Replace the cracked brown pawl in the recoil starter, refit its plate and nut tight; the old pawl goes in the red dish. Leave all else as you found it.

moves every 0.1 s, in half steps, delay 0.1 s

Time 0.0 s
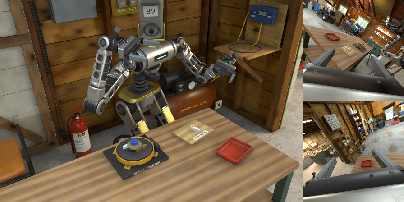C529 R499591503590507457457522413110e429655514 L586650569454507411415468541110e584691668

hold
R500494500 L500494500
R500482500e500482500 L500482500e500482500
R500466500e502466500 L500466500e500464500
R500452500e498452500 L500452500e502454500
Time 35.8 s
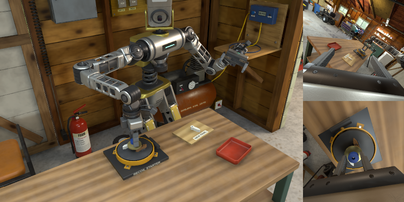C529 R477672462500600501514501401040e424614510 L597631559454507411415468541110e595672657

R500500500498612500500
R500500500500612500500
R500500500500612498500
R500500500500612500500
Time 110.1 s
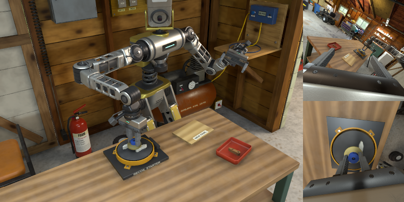C529 R477672461500600500437500578031e424613510 L597631559454507411415468541110e595672657

R500500502500610500500
R500500502500612500500
R500500502500604500500
R500500502500566500500
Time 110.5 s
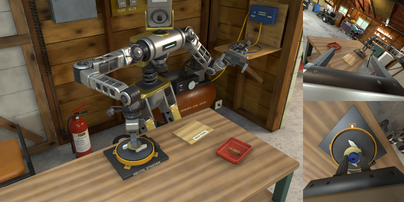C529 R477673462500600500512500599031e424613510 L597631559454507411415468541110e595672657

hold
hold
hold
R500500500500500500510
R500500500500500500509
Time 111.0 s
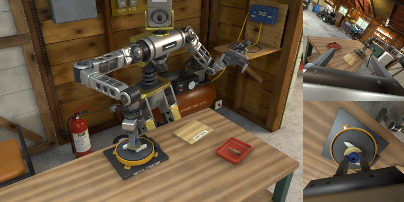C529 R477673462500600500523500597031e424613510 L597631559454507411415468541110e595672657

hold
hold
R500500500498474500500
R500500500500432500500
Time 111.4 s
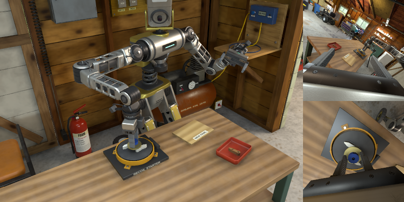C529 R477673462500600500521500598040e424613510 L597631559454507411415468541110e595672657

R500500500500402500500
R500500500500390500500
R500500502500388500500
R500500500500390500500
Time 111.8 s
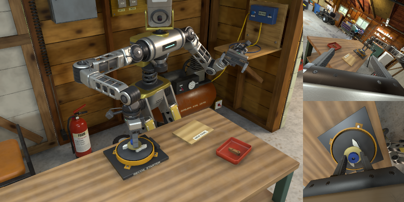C529 R477673462500600500451500587040e424613510 L597631559454507411415468541110e595672657

R500500500500390500500
R500500500500390500500
R500500500500390500500
R500500500500390500500
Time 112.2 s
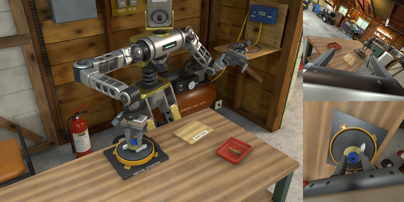C529 R477672462500600500403500524040e424613510 L597631559454507411415468541110e595672657

R500500500500390500500
R500500500500388500500
R500500500500388500500
R500500500500390500500
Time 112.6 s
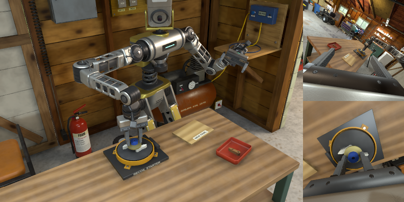C529 R477672462500600500416500445040e424613510 L597631559454507411415468541110e595672657

R500500500500390500500
R500500500500390500500
R500500500500390500500
R500500500500390500500
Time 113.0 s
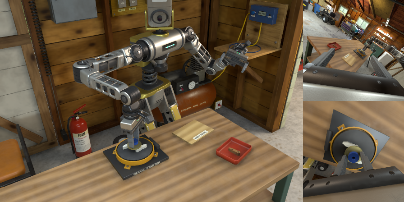C529 R477673462500600500482500402040e424613510 L597631559454507411415468541110e595672657

R500500500500390500500
R500500500500390500500
R500500500500388500500
R500500500500388500500
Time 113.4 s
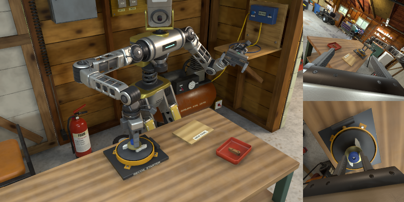C529 R477673462500600500560500420040e424612511 L597631559454507411415468541110e595672657

R500500500500390500500
R500500500500390500500
R500500500500390500500
R500500500500390500500
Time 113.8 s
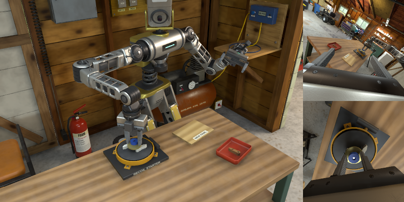C529 R477673462500600500599500489040e424612511 L597631559454507411415468541110e595672657

R500500500500414500500
R500500500500458500500
R500500500500488500500
hold
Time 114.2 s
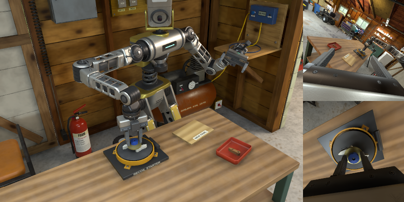C529 R477673462500600500593500538040e424612511 L597631559454507411415468541110e595672657

hold
R500500500500502500460
hold
hold
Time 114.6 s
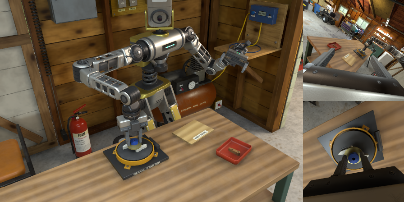C529 R477673462500600500593500538030e424612511 L597631559454507411415468541110e595672657

hold
R500500498500522500500
R500500498500564500500
R500500498500594500500
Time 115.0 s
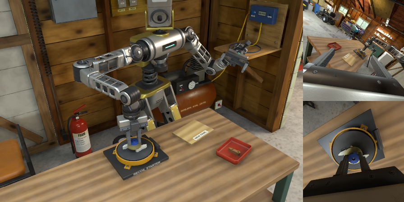C529 R477673462500600500598500517030e424612511 L597631559454507411415468541110e595672657

R500500498500604500500
R500500498500604500500
R498500500500606500500
R498500500500606500500
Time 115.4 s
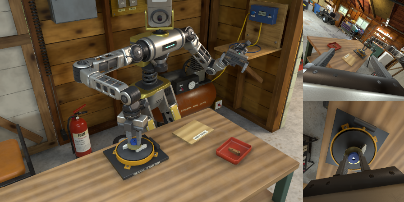C529 R477673462500600500583500444030e424612511 L597631559454507411415468541110e595672657

R498500500500606500500
R498500500500606500500
R498500500500606500500
R498500500500604500500
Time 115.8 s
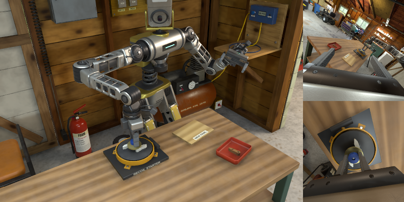C529 R477673462500600500520500402030e424613510 L597631559454507411415468541110e595672657

R498500500500604500500
R496500502500606500500
R496500502500606500500
R498500502500606500500
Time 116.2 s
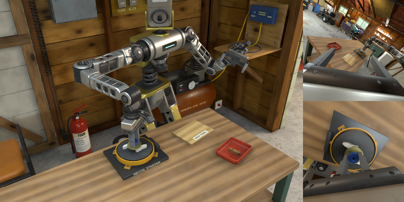C529 R477673461500600500446500416030e424613510 L597631559454507411415468541110e595672657

R498500502500606500500
R498500502500606498500
R498500504500604498500
R498500504500604498500
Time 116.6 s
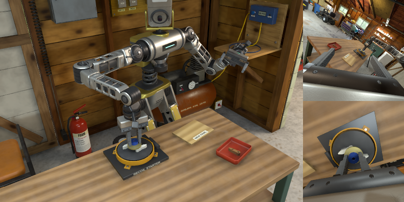C529 R477673461500600500403500477030e424613510 L597631559454507411415468541110e595672657

R500500504500606498500
R500500504500606498500
R500500504500604498500
R500500504500604498500
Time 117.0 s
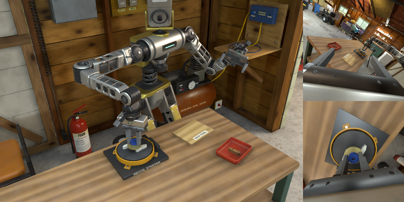C529 R477673461499600500414500552030e424613510 L597631559454507411415468541110e595672657

R500500504500606498500
R502500502500600498500
R502500502500588500500
R502500502500574500500
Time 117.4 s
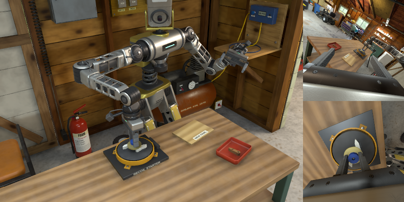C529 R477673462500600500470499595030e424613510 L597631559454507411415468541110e595672657

R502500502498562500500
R502500502498552500500
R502500502498544500500
R502500502498538500500
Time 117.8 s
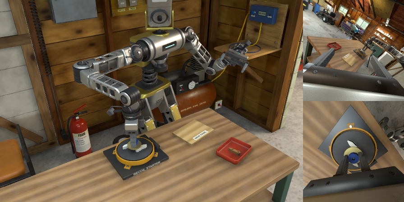C529 R477673462500600501507500600030e424613510 L597631559454507411415468541110e595672657

R502500500498534500500
R502500500498524500500
R502500500498514500500
hold
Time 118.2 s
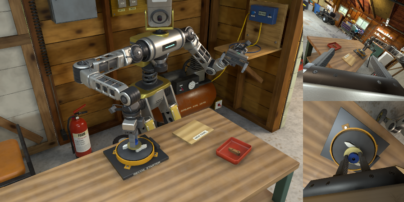C529 R477673462500600500521500598030e424613510 L597631559454507411415468541110e595672657

hold
R502500500498506500516
hold
hold
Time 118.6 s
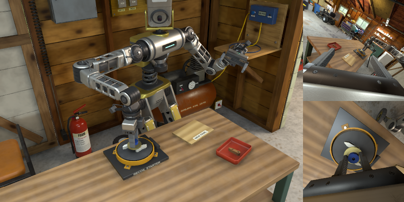C529 R477673462500600500523500597046e424613510 L597631559454507411415468541110e595672657

R500500500500502500500
R500496500
R500480500
R500460502
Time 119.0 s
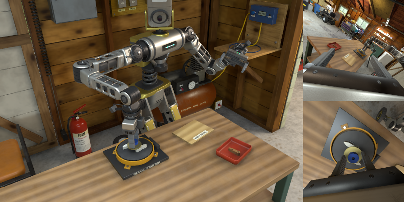C529 R477671462500600500524500597046e424612510 L597631559454507411415468541110e595672657

R499438512498500498500
R500424528498500496524
R501420548499500490500
R500428562497500486500
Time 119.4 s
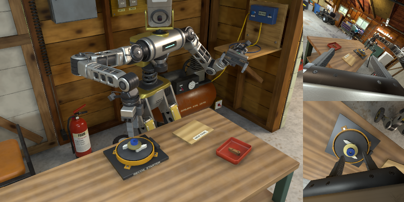C529 R477656468504600499524500597070e420600515 L597631559454507411415468541110e595672657

R498446558499500488500
R499466542501500492500
R501484518500500496500
R500496504
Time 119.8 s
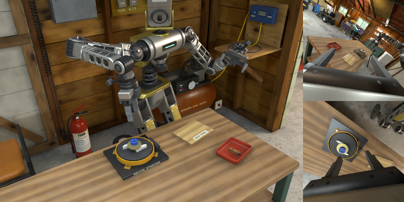C529 R477648477510599497524500597070e416590524 L597631559454507411415468541110e595672657

hold
hold
R500500500
hold
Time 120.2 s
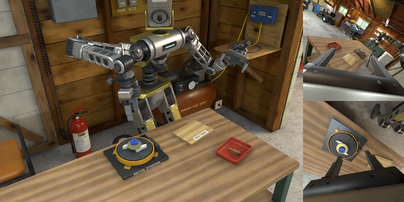C529 R477648477510599497524500597070e416590524 L597631559454507411415468541110e595672657

hold
hold
hold
hold
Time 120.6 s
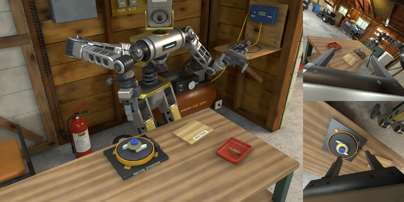C529 R477648477510599497524500597070e416590524 L597631559454507411415468541110e595672657

hold
hold
hold
hold
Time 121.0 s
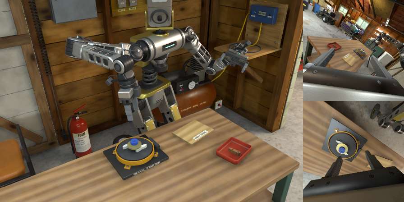C529 R477648477510599497524500597070e416590524 L597631559454507411415468541110e595672657

done
